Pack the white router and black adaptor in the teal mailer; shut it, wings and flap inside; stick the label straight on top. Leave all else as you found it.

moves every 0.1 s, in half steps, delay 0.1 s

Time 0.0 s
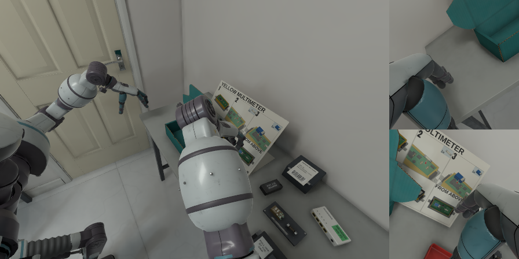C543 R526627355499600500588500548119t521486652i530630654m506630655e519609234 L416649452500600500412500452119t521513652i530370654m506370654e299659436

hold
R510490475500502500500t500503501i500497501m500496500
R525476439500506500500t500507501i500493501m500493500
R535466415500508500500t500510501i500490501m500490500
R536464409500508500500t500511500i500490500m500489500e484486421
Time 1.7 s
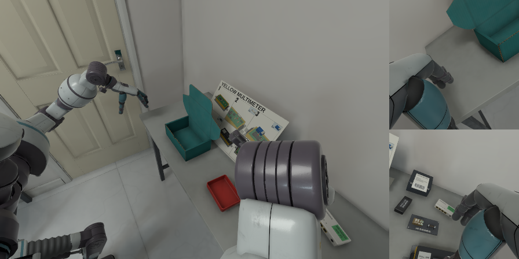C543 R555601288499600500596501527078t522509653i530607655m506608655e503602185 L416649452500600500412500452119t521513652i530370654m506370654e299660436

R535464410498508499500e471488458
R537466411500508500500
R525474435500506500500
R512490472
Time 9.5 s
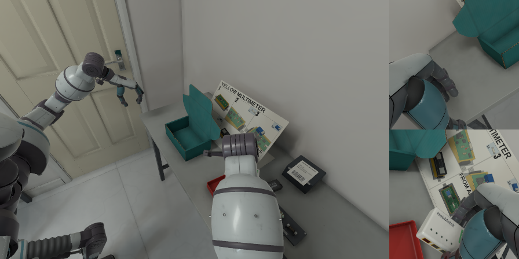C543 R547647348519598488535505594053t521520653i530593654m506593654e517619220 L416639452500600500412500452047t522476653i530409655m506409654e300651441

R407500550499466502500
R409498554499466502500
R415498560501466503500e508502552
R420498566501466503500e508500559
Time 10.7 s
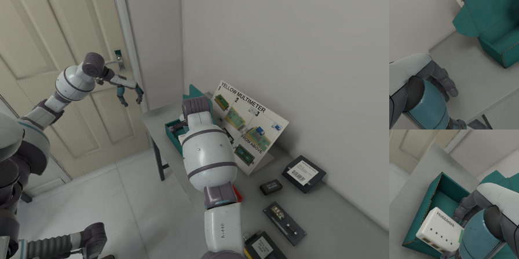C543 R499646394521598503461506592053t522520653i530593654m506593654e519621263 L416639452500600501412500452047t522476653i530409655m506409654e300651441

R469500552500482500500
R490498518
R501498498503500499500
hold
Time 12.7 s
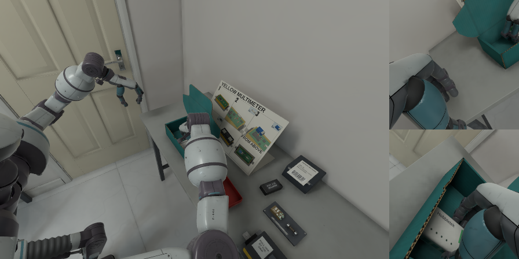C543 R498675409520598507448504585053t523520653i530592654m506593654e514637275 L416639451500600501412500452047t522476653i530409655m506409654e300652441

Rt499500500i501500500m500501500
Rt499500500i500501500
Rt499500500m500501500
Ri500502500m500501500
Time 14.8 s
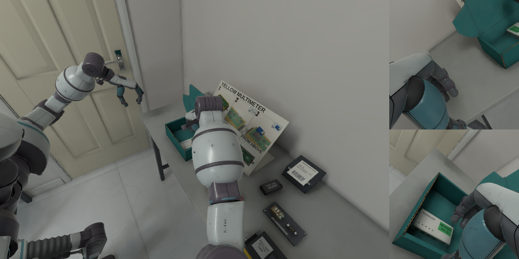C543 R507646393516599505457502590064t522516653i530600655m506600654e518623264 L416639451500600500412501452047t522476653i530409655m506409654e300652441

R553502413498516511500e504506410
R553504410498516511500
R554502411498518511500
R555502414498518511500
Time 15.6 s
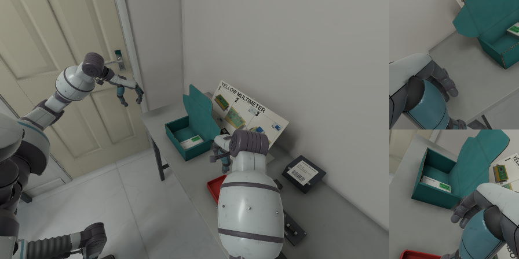C543 R532647356501600502483499598064t522516653i530600655m506600654e517626227 L416639451500600500412501452047t522476653i530409655m506409654e300652441

R591504449499518509500
R594504458499518509500
R597502465499518509500
R598502471499518509500e505488511
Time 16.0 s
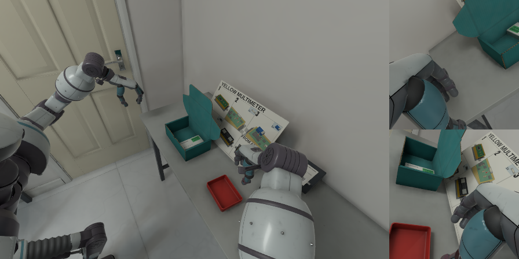C543 R552648346493600502496498600064t522516653i530600655m506600654e516627221 L416639451500600501412500452047t522476653i530409655m506409654e300652441

R600502472499516509500e506482516
R600502472497516508500e504488522
R600502472498518506500e507490529
R600502472500518507500e508486535
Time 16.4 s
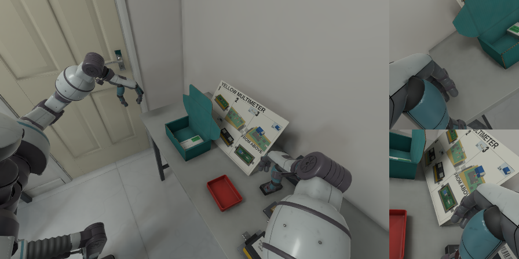C543 R573648339486599502509499600064t522516653i530600655m506600654e517624224 L416639451500600501412500452047t522476653i530409655m506409654e300651441

R576502477498514506500
R535502492
R507500500
hold
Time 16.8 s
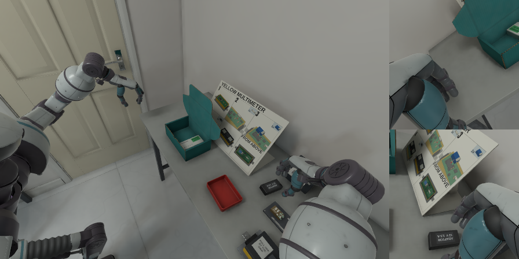C543 R586649336482598503517500599064t522516653i530600655m506600654e518622231 L417639452500600501412500452047t522476653i530409655m506409654e300651441

hold
hold
R502516511501486498500
R503528524501472498500
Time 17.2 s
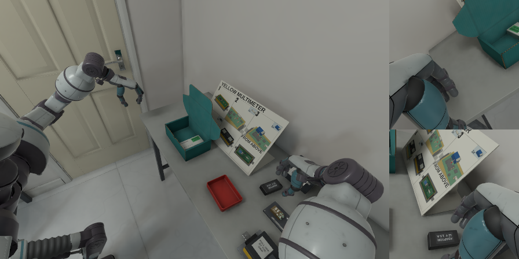C543 R586649336483598503516500599064t522515653i530600655m506600654e518622231 L416639451500600501412500452047t522476653i530409655m506409654e300651441

R504536529500466500500
R505534528497466501500
R503534527498466499500
R503534527500466500500
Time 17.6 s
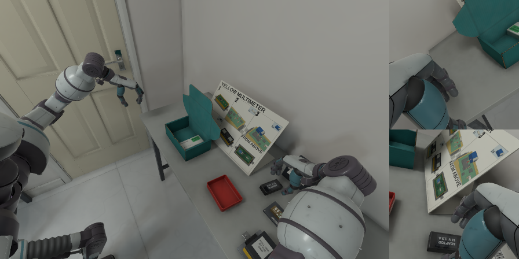C543 R587657341483598499490500600064t522515653i530600655m506600654e519623244 L416639452500600501412500452047t522476653i530409655m506409654e300651441

R503542527498466499500
R505550525498470499500
R503556517498480499500
R502556508498490499500
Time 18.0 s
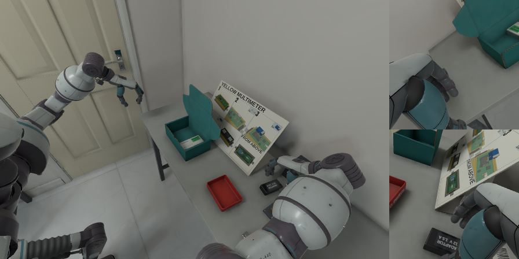C543 R588666347483599495467499595064t522516653i530600655m506600654e518622263 L416639452500600501412500452047t522476653i530409655m506409654e300651441

R500548500
R501536498
R500520500
hold
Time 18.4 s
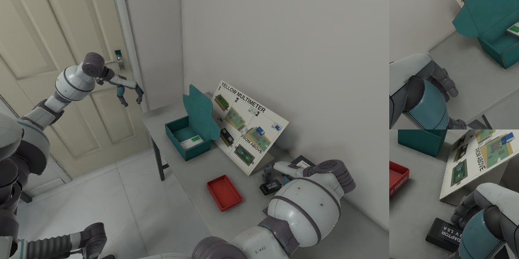C543 R588676347484599494465500594064t522516653i530600655m506600654e517626267 L416639451500600501412500452047t522476653i530409655m506409654e300651441

hold
Rm499501500
Rt500502500i500498499m499499500
Rt500505500i500495499m500495500
Rt500508500i500492500m500492500
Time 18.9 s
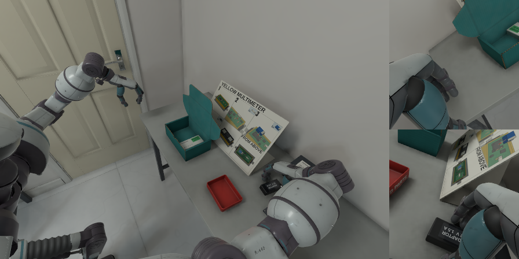C543 R588676347484599494465500594062t522516653i530599654m506599654e517626267 L416639451500600501412500452047t522476653i530409655m506409654e300651441

Rt500510500i500490500m500489500
Rt500511500i500489500m500489500
Rt499509500i500495500m500496500
Rt499502500i500496500m500496500
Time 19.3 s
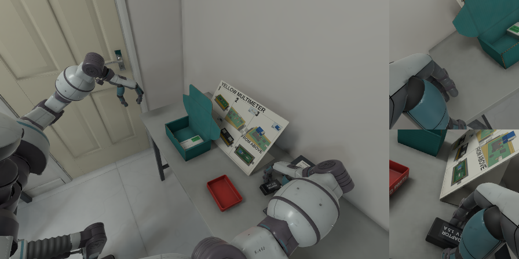C543 R588676347484599494465500594040t522527653i530587654m506587654e517626267 L416639452500600501412500452047t522476653i530409655m506409654e300651441

Rt500504499m500498499
Rt502518496i499488497m500493498
Rt503532490i499480494m500490496
R500496500t503533490i499479494m500489497
R500470500t503533490i500478494m501488497e507478497
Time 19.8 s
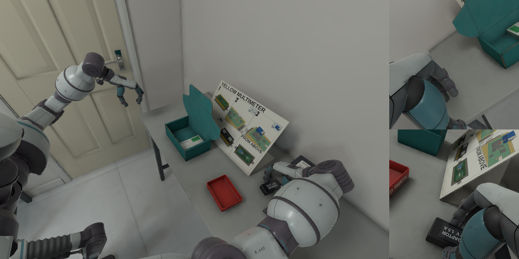C543 R588676347484599494465500594036t522530653i529586654m505586654e517626267 L416639452500600501412500452047t522476653i530409655m506409654e300651441

R500440500t503531491
R500422500t503529492i500480495m501489497
R498424499t502526493i500483495m500490497
R500424500t502523494i500485496m500491497
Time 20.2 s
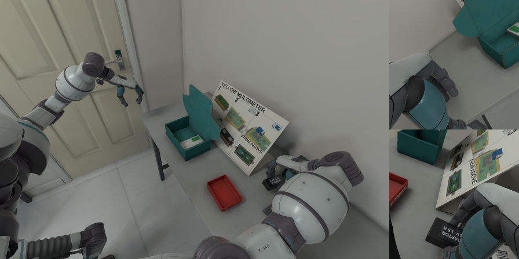C543 R588664347484599494465500594036t522529653i530585655m506586654e518621266 L416639451500600501412500452047t522476653i530409655m506409654e300651441

R498426499t501521495i500486497m500492498
R486426493t501519496i499488497m500493498
R469434481t501518496
R449456468t501517496i499489497e509512409
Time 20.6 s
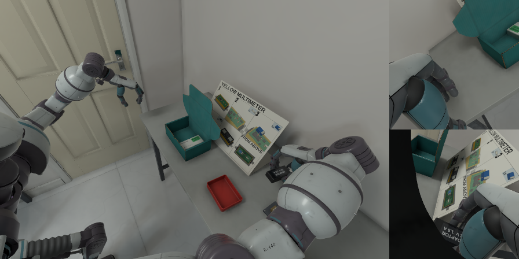C543 R586648346484599494465500594037t522529653i530585655m506586654e519614265 L416639452500600500412500452047t522476653i530409655m506409654e300651441

R435482457t501516496m500494498e505526387
R448498466e503526422
Rt501518496
R496502502t502521495i500487497m501493498
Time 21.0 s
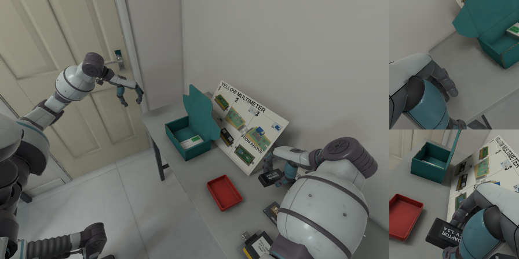C543 R575643339485599494465500594037t522528653i529585654m505586654e520618245 L416639451500600501412501452047t522476653i530409655m506409654e300652441

Rt502522495
hold
B498502500
B495508500
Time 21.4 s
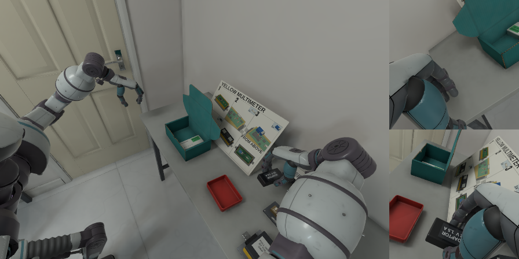C543 R575644339484599494465500594037t522529653i530585655m506586654e520619245 L416639452500600500412500452047t522476653i530409655m506409654e300652441

B490514500
B486521500
B482526500
Rt502520496 B480530500
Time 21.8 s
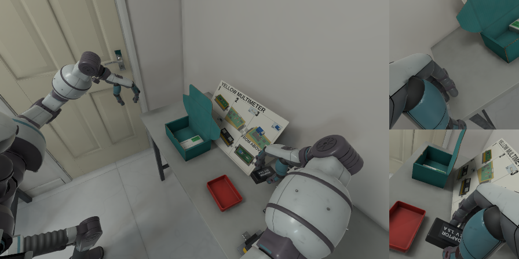C543 R568644343484599494465499594037t522529653i530585655m506586654e514619248 L409639455500600501412500452047t522476653i530409655m506409654e294651444

B478532500
B477534500
B476534500
Rt501519496i500488497m500493498 B477533501
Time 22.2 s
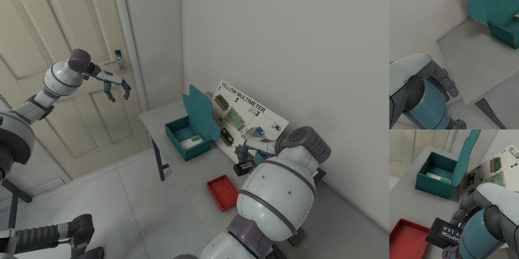C543 R552644351484599494465500594037t522529653i530585655m506586654e499619256 L394639463500600501412500452047t522476653i530409655m506409654e279651451

Rt501518496 B479531501
B481528500
Ri500489497m500494498 B484524500
B488519500
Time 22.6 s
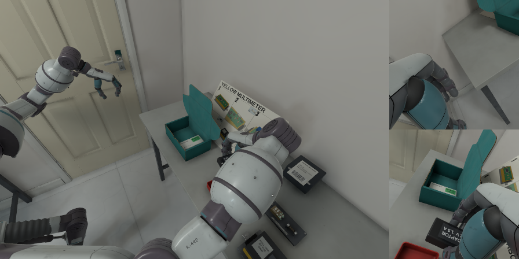C543 R537644359484599494465500594037t522528653i530585655m506586654e484619264 L379639471500600500412500452047t522476653i530409655m506409654e264652459

B492512500
B496506500
hold
hold
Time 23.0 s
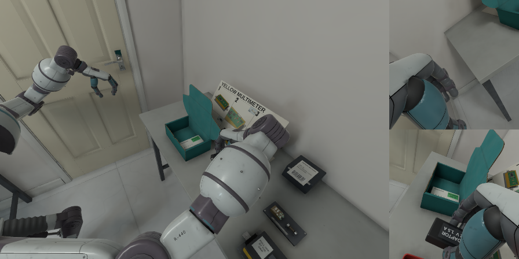C543 R532644361484599494465500594037t522528653i530585654m506586654e478619267 L374639473500600500412501452047t522476653i530409655m506409654e258652462

hold
hold
hold
hold
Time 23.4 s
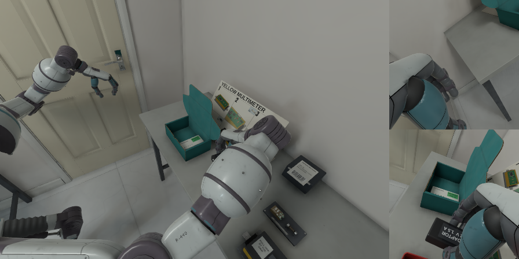C543 R533644361484599494465500594037t522528653i530585654m506586654e478619267 L374639473500600501412500452047t522476653i530409655m506409654e258651462

hold
R460500519500508500500
R418500541500516500500
R405500553500518500500
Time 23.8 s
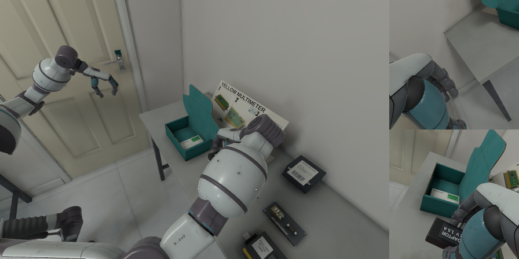C543 R527644364484599495469500595037t522528653i530585654m506586654e478620265 L374639473500600500412500452047t522476653i530409655m506409654e258652462

R409500561502518501500e497516476
R418502572502518501500e499508494
R427502581502520501500e501504516
R435500587502520501500
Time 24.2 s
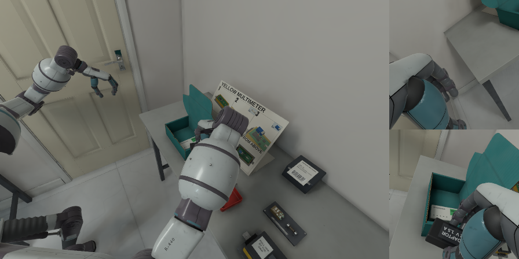C543 R508644378484599496482501598037t522528653i530585654m506586654e477624260 L374639473500600500412500452047t522476653i530409655m506409654e258652462

R439500592502518501500
R441500593502518501500
R442502594502518501500e501496552
R445502593502518501500e500490553
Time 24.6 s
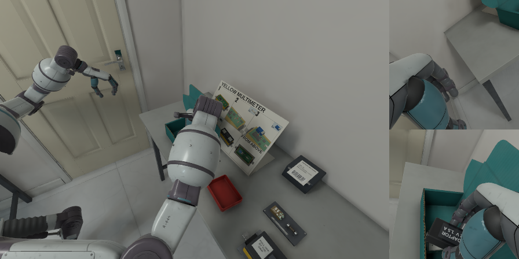C543 R495644398483598499496501600037t522528653i530585654m506586654e477625269 L374639473500600501412500452047t522476653i530409655m506409654e258651462

R445500593503518499500
R442500594501518498500
R447500587501518498500
R467500555
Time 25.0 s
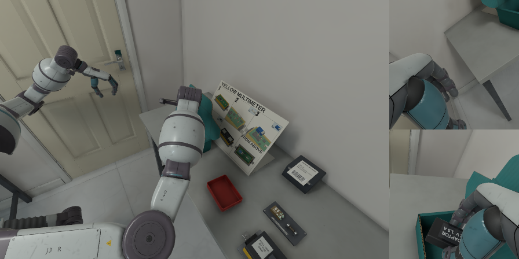C543 R483645418482598501509501600037t522528653i530585654m506586654e477623282 L374639473500600501412500452047t522476653i530409655m506409654e258651462

R489498519503504499500
hold
R501498498
R502504501
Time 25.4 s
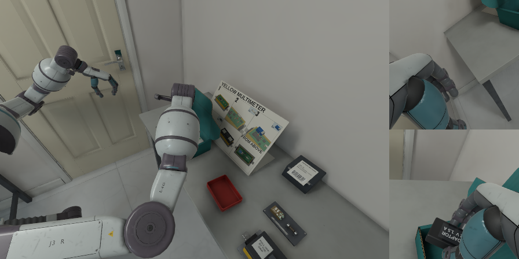C543 R481645422483598502513500599037t522528653i530585654m506586654e476623287 L374639473500600501412500452047t522476653i530409655m506409654e258651462

R515522506e500502500
R529544508500502500500
R527556507
R517562504500502500500
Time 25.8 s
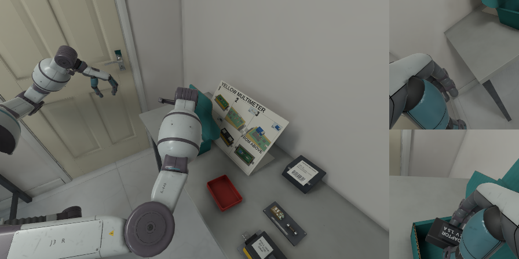C543 R484651424483598502513500599037t522528653i530585654m506586654e476624287 L374639473500600501412500452047t522476653i530409655m506409654e258652462

R509564501
R502564501
R500564500e496530492
R500562500e496526492
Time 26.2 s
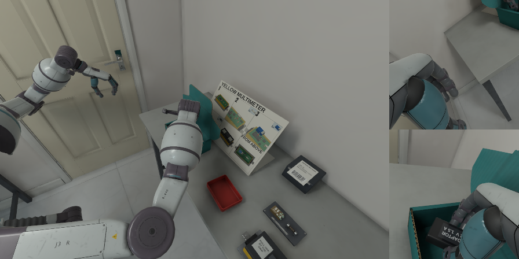C543 R486665424483598502514500599037t522528653i530585654m506586654e475632287 L374639473500600501412500452047t522476653i530409655m506409654e258652462

R500550500e496522495
R500536500
R500518500
hold
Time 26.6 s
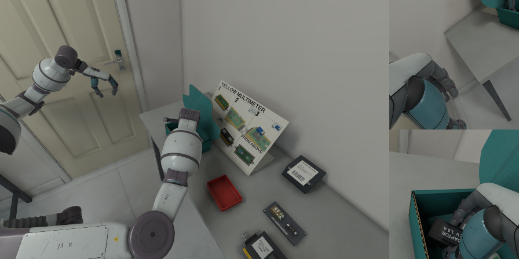C543 R486675424483598503514500599037t522528653i530585654m506586654e474636286 L374639473500600501412500452047t522476653i530409655m506409654e258652462

Rt502520495i499488497m500493498
hold
Rt501515497i500491498m500495499 L504500501500502500500
Rt500505499i500497499m500498499 L524496497503514495500
R500498500t500499500i501500500m500501500 L546492493507528493500
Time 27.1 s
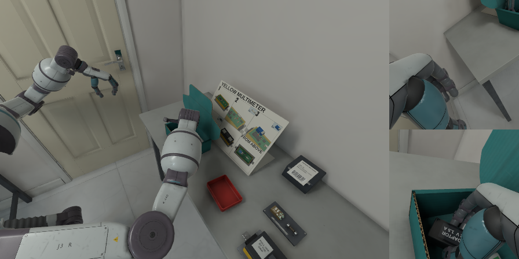C543 R486675424483599503514500599037t522528653i530585654m505586654e474637286 L375639473501600501411501454047t522476653i530409655m506409654e258651463

R500478500i500501500 L557492491508534491500
R500450500t500499500m500501500 L559492492510536490500
R498424499i500501500m500501500 L558490494508536488500
R498414499t500498500i500503500m500503500e507454505 L556490493508536488500
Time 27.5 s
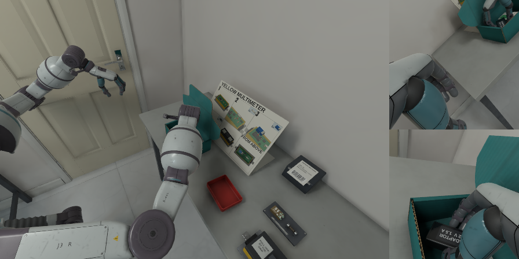C543 R486668424483598503514500599041t522526653i530587654m505587654e474635287 L388637472507600507403508478047t522476653i530409655m506409654e260645466

R501410498501498498500t500497500i500504500m500504500e507450505 L556490493508536488500
R506412492502494497500t500498500e506458502 L558492494508536488500
R517428473506484495500i500502500e507472483 L559492492508536488500
R528446456510476490500 L559490492508534488500e525468517
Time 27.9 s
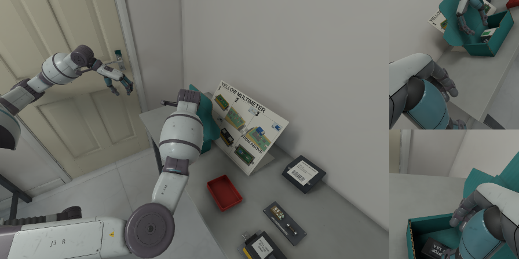C543 R487649423485599504511498599047t522524653i530591655m505591654e476625287 L400635471516598510401515505047t522476653i530409655m506409654e263636470

R532466449511474488500 L556490493506532487500e529480515
R530482453510474490500 L549492495505530489500e545514512
R529488454510474490500 L548494497507530490500
R533488452511472488500 L554494496507532490500
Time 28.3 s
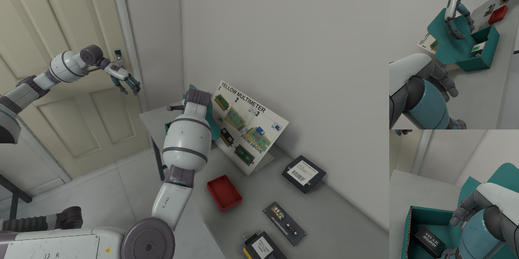C543 R494642412493599509490490599047t522524653i530591655m505591654e477624279 L412633469525596510407521529047t522476653i530409655m506409654e271632473

R538488446512470486500 L556494493507534490500
R537486443512468486500 L559492492510534490500
R537486443512468486500 L559490492510534490500
R536484445512468486500e498504467 L558490494508534491500
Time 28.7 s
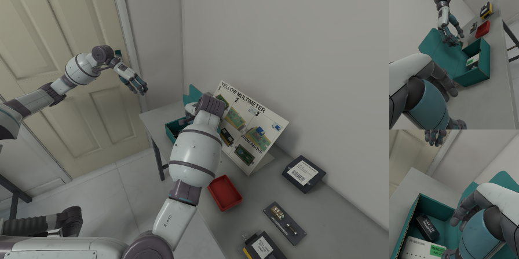C543 R502639401500598518466483593047t522524653i530591655m505591654e477627271 L424632468535593509419525553047t522476653i530409655m506409654e288644475

R537486443512470486500 L557492495508536491500
R537486443512470486500 L557492495510536490500
R537488443512468486500 L558492494510534490500
R538486446510468485500 L558492494508534491500
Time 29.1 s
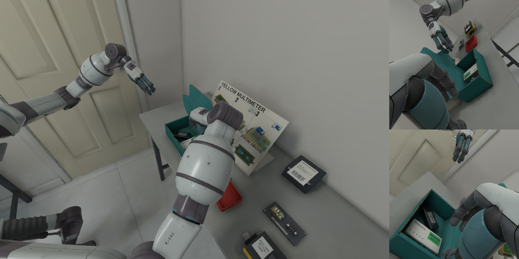C543 R510636389506595529444479580047t522524653i530591655m505591654e477629264 L437629467543590504439526575047t522476653i530409655m506409654e308650474

R537486450510468485500 L559492495508534491500
R536488455510468485500e501490496 L558492497510534492500
R534488461512468486500e502486501 L558492497510534492500
R533486469512470486500 L558490494508534491500
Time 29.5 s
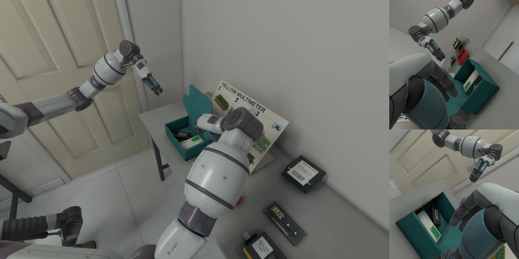C543 R518633379508591540424480562047t522524653i530591655m505591654e476629262 L450628466549587498462523590047t522476653i530409655m506409654e328650472

R531486483510470485500 L558492494510534490500
R528486498510468485500 L558494497510532490500
R524484514510468485500 L558492497508532491500
R521486534510470485500 L558492497510534492500
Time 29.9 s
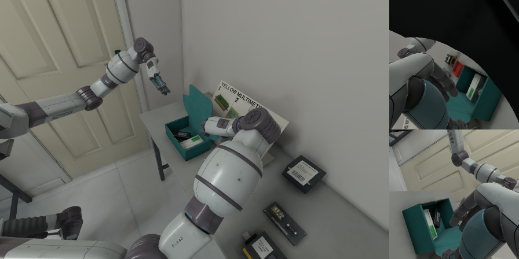C543 R525629376506586551410483539047t522524653i530591655m505591654e477626267 L463626465554584490489519597047t522476653i530409655m506409654e346646469

R519484550511470484500 L558490497511534491500
R517486560511470484500 L558490497511534491500
R512486552507476486500 L561492496510534492500e573436472
R507494529501488491500 L561492496510532492500e568420476
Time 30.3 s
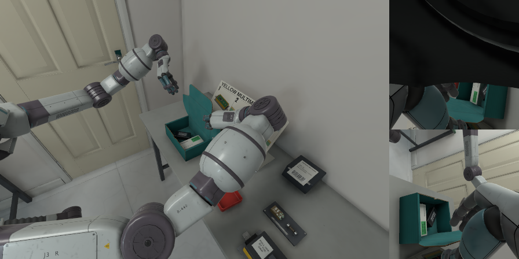C543 R529626387502579561402491516047t522524653i530591655m505591654e477619284 L476624463556581480517512598047t522476653i530409655m506409654e365637463

R502498508 L547492496510526492500e554434479
L522492496
L506498499503502499500
R498498503500500500500
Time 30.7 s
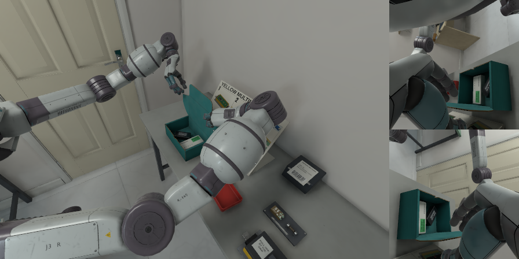C543 R530625388503579561401493513047t522524653i530591655m505591654e476615289 L484623462555580475532507594047t522476653i530409655m506409654e377624458

hold
R497510505 L503508495
R489524516 L511526481
R485536526e497520501 L515540471500498500500
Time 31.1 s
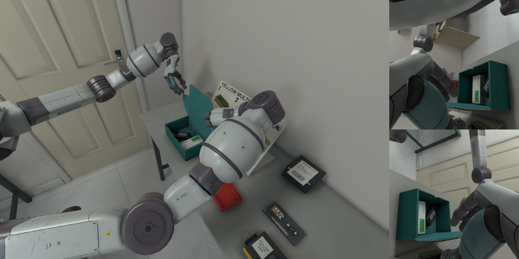C543 R529627390503579561401493513047t522524653i530591655m505591654e476616290 L485624462555580475532507594047t522476653i530409655m506409654e377624458

R484540530500502500500 L518544471
R483538527500508500500 L515540474500494500500
R484536520500516500500 L510540475500484500500
R486532513502522501500 L505534482498476499500
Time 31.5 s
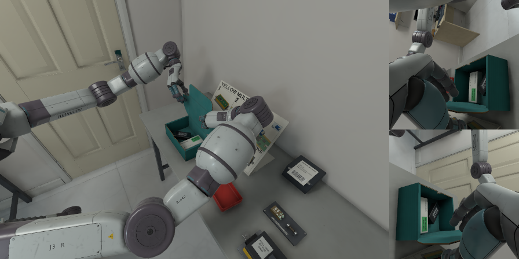C543 R525635396505580560402493517047t522524653i530591655m505591654e476622289 L488633456556580478528507596047t522476653i530409655m506409654e376632457

R490528508502526501500 L502528487498472499500
R492518504502528501500 L501520488498472499500
R492508502503526499500 L498510492499474497500
R492500502503526499500e500518451 L497502493499474497500e461522517
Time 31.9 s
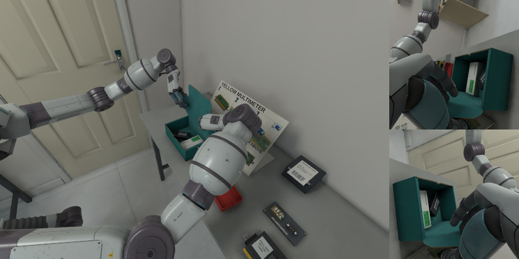C543 R523640398517580558407493536047t522524653i530591655m505592654e476631280 L489639453559580490508507599047t522476653i530409655m506409654e368642460

R493500500503526499500 L497500493499474497500
R492500502504526498500t500501500 L497502491499474497500t500499500
R490502500503530495500 L495502489503470495500
R487504498505534493500m500500501 L495502487505468493500
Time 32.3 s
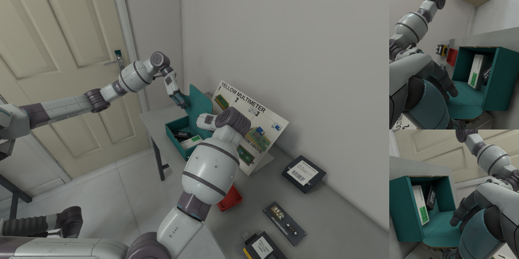C543 R522640398529579554416494554048t521523653i530591655m506592654e476634271 L489639452561579503488506599048t521477653i530409655m506408654e361646463

R484504499505534493500t500502500 L493502485503468492500
R484502501505532493500 L493502485503468492500m499500500
R485502504505532493500e497500459 L495502487505468493500t501498500
R485504504505532493500t501502500 L496504485505468493500
